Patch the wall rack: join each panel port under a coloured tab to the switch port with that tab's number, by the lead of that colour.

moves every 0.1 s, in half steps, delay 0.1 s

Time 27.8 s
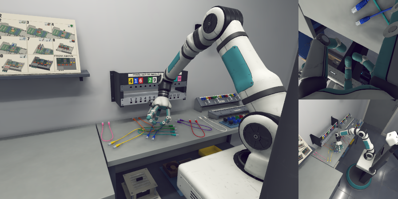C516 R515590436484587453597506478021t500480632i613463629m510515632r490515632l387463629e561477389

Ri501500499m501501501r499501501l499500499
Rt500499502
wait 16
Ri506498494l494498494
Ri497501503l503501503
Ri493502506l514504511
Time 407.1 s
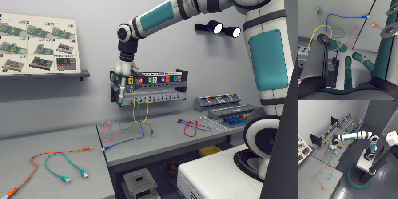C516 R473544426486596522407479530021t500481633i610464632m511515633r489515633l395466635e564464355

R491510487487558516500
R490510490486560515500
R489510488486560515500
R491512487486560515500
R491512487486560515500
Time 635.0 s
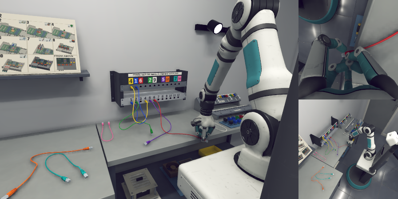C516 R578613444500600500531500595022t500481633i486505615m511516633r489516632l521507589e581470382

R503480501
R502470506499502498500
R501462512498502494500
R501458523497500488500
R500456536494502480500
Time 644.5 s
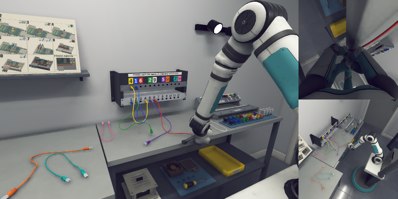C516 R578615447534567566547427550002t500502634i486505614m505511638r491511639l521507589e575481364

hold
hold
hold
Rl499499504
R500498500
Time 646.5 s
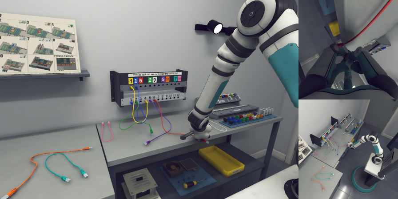C516 R576608446534567566546427550003t500502634i486505614m505511637r491510639l521507589e576477360

R512446492t500486499i624460514m502499495r502499493l374459544
R507480496t500490496i620464504m503505496r498504496l377459527
Rt500495494m504504496r497505496
Rt500493498l465488482
Ri510497491l487496491
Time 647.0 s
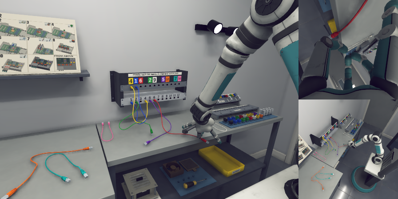C516 R578599446534567566547427550016t500484634i607465635m509513633r491512633l400468640e579472353

Rt500498499i504499496l491497492
Rt500501500
Rt500501500
Ri503499498
Rm500500499l493498494
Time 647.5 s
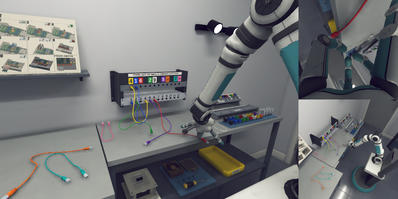C516 R578599446534567566547427550022t500481632i610464632m511516633r489515632l392465634e579472353

Ri503499497
hold
Ri500500499l495498495
Ri491503507l507502506
Ri486505510l512504510
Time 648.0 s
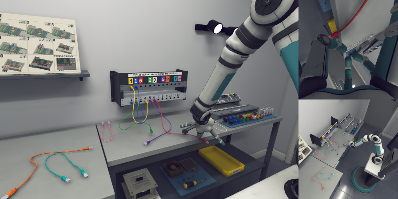C516 R578599446534567566547427550021t500481632i612464630m511516632r489515632l387463629e579472353

Ri485505511l517506513
Rl518506512
Rl519506511
Rl519506509
Ri499500500l520506508
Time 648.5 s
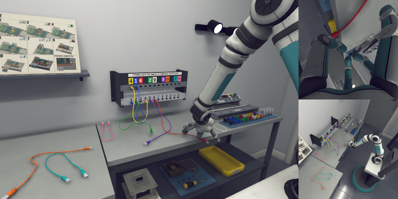C516 R578599446534567566547427550021t500481632i596469642m511516632r489515632l411471646e579472353

Rl520507506
Rl521507505
Rl521507503
Rl521507502
Rl521507500
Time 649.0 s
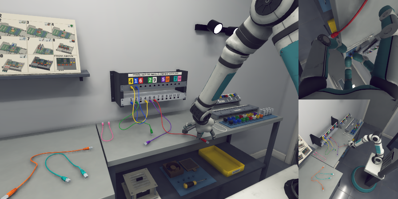C516 R578599446534567566547427550021t500481632i595469641m511516632r489515632l441481654e579472353

Ri493502504l521507499
Ri487504505l521507497
Ri480507508l520506496
Ri480507507l520506494
Ri480507505l519506493
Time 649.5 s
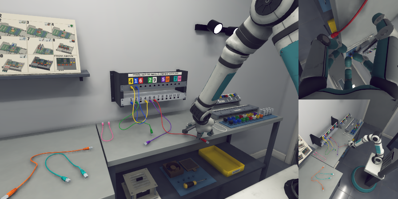C516 R578599446534567566547427550021t500482633i580474648m511516632r489515632l472491652e579472353

Rt500499500i480507503l519506492
Ri479507502l518506490
Ri480506500l517506489
Ri480506499l516505488
Ri480506497l515505487
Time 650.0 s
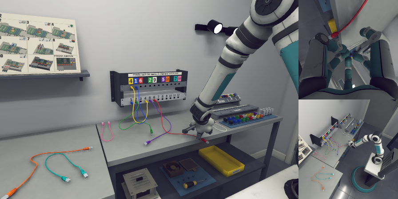C516 R578599446534567566547427550022t500481632i550484652m511516632r489515632l499500638e579472353

Ri480506496l514505486
Ri481506495l513504485
Ri482506493m500499500l510504486
Ri482506492l507503489
Ri483506491l504501491
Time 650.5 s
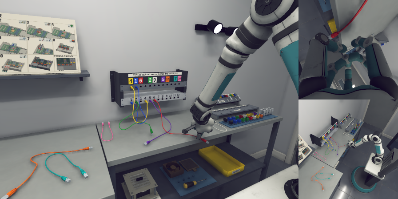C516 R578599446534567566547427550022t500481632i524492646m511516632r489515632l517505620e579472353

Ri484506490l502501492
Ri485505489l501500493
Ri485505488l501500493
Ri486504487l500500493
Ri487504486l500500493
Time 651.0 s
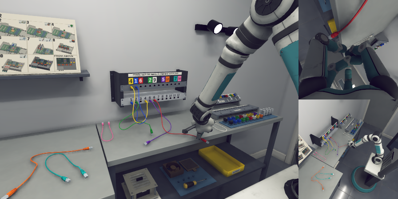C516 R578599446534567566547427550022t500481632i498501630m511515632r489515632l521507607e579472353

Ri488504485l500500494
Ri489504485l499500494
Ri490504485l498499495
Ri492503487l498499497
hold
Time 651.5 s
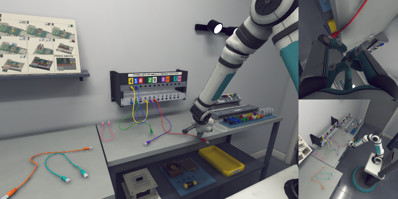C516 R578599446534567566547427550022t500481633i487504617m511515632r489515633l521507592e579472353

Re503504493
Re505510487
R503496501e508512483
Re508514480
Re510518476
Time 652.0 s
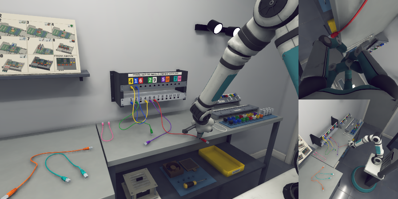C516 R578599446534567566546427550022t500481633i486504615m511515632r489515633l521507590e580474350

Re513524472
Re513526469
Re513528469
Re513528469
R502498499e511530471
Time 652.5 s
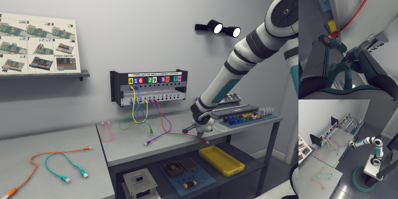C516 R578599446534567566547427550022t500481632i486504615m511515632r489515633l521507590e584480343

Re511530471
Re511530473
Re509526477
R503500498e507524481
Re507520486
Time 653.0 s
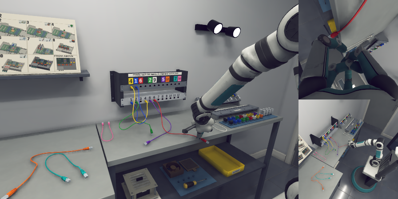C516 R578599446533567566546427550022t500481632i486504615m511515632r489515633l521507590e587488336

hold
Re501508494
hold
R502500499
hold
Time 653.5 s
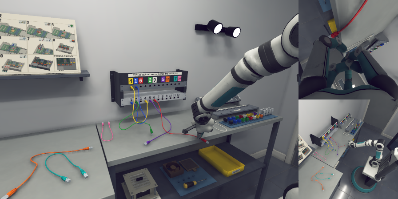C516 R578599446534567566546427550022t500481633i486504615m511515632r489515633l521507590e588491333

hold
R504516495505500504500
R505534489510500508500
R505542487511498509500
R504540488511498509500
R505540487511498509500
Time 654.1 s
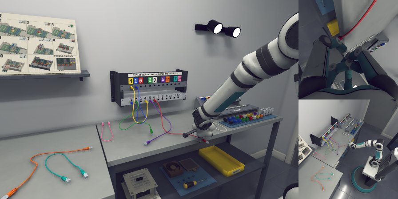C516 R578605444530564570549426546022t500481632i486504615m511515632r489515633l521507590e587491335

R505538489510498508500
R504530499506498506500
R507520510
R508512516
R507510514
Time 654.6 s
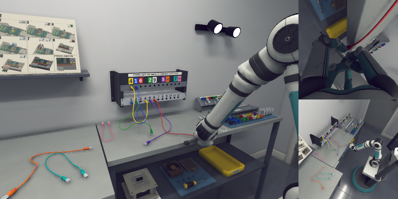C516 R579613443526561575553426542022t500481632i486504615m511515632r489515633l521507590e586493341

R505508511
R506508508
R506506508
R506506508
hold
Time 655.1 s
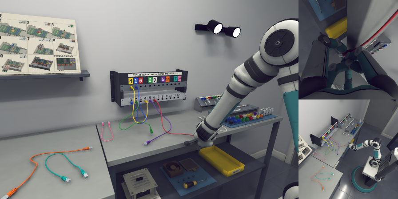C516 R580616447526561575553426542022t500481632i486504615m511515632r489515633l521507590e585495345

hold
hold
Rt500505505m495493501r505493501
Rt500510507
Rt500519495m495493501r505493501
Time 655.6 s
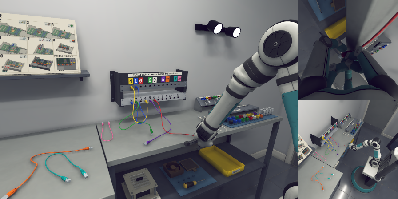C516 R580616448526561575553426542017t500483636i486504615m510514633r491513634l521507590e585495346

Rt500525484m495493501r506492498
Rt500525481m494492498r506491497
Rt500524480m495492499r505488495
Rt500523479m495490498r504486493
Rt500523478m497487496
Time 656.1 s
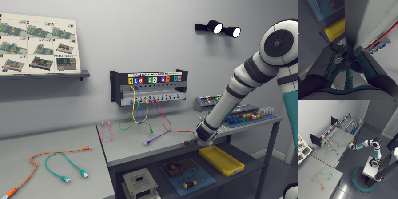C516 R580616448526561575553426542007t500500633i486504615m508516639r494516640l521507590e585495345

Rt500523478
Rm497485493
Rt500522477
hold
hold
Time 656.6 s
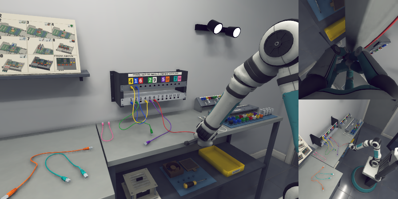C516 R580616448526561575553426541013t500504634i486505615m508518641r494519641l521508590e585495345

hold
R503504501497500502500t500518482
Rt500514487r503485492
R503502501t500514486
R501498502497500499500m497484493
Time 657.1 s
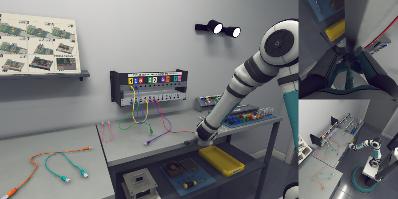C516 R580616448525561575553427542014t500504635i486505615m508518641r494520641l521508589e585495345

R498490501m497485493
R496482501m497486494
R494476499
R494476499
R496484498
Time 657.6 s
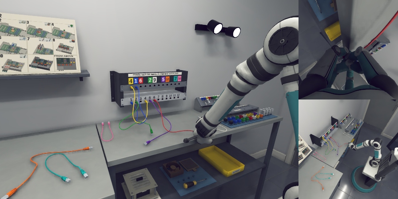C516 R579613448526562574553427543014t500504635i486505615m508518642r494520641l521508589e586494343

hold
hold
hold
R501488502490494500500
R498478504483490500500
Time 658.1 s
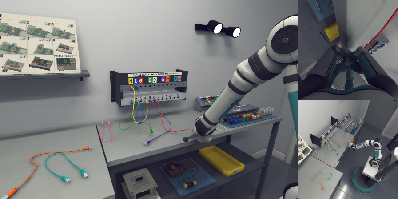C516 R579611448526562574553427543014t500504635i486505615m508518642r494520641l521508589e586493341

R496472505480488499500
R494474506480486499500
R494474506478486500500
R493472507479486497500
R493472507479484497500
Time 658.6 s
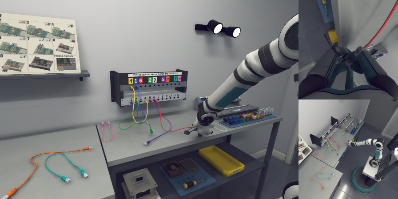C516 R577605449518575563546437562013t500504635i486505615m508518642r494520641l521507589e589491336

R493472507479484497500
R493472507480484499500
R490472507480482499500
R488466511479476497500
R484458516478468496500
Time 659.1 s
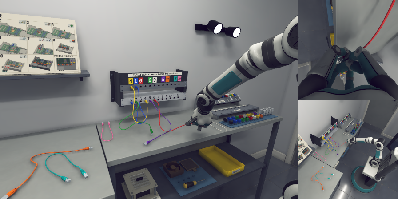C516 R574598451512585552535448578013t500504635i486505615m508518642r494520641l521507589e590491336

R481454518475464495500
R475446520474456494500
R470436523474448491500
R466434521481440489500
R462436516489438491500
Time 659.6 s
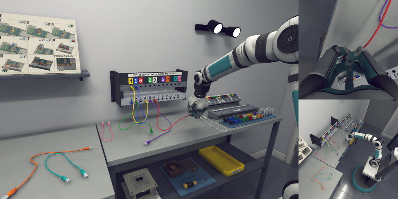C516 R566584456501595532495468595013t500504635i486505615m508518642r494520641l521507589e590493341

R459438511496436493500
R458440506501436494500
R458442506506436494500
R458444506508436494500
R457446508511436498500
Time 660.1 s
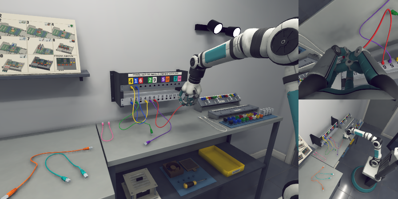C516 R556569459491595528446471579013t500504635i486505615m508518642r494520641l521507589e588494344

R454448507510438500500
R447452507511438505500
R442458508508438509500
R441460509508438512500
R438462508509438513500
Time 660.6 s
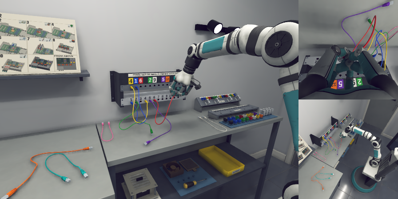C516 R539555461471592525411464529014t500504635i486505615m508518642r494520641l521507589e587495347

R435464508513438515500
R433464509518440519500
R427468513517446522500
R417474517514454524500
R411488522510468525500
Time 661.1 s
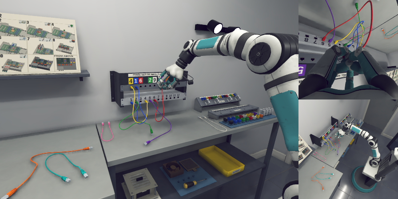C516 R522547463448584516415451480013t500504635i486505615m508518642r494520641l521507589e584500356

R411498526505480525500
R424504527502488521500
R443510529501494516500
R461514531
R475518531501500504500
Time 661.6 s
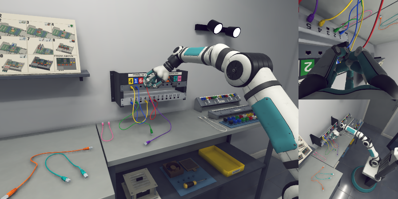C516 R499547471431572508432438462013t500504635i486505615m508518642r494520641l521507589e577512370

R484520530
R489520529
R491514523501500502500
R496510515
R498504511
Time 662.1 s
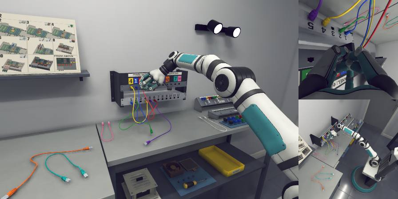C516 R494552479430571507432437462013t500504635i486505615m508518642r494520641l521507589e573523379

R498502511
hold
hold
hold
hold
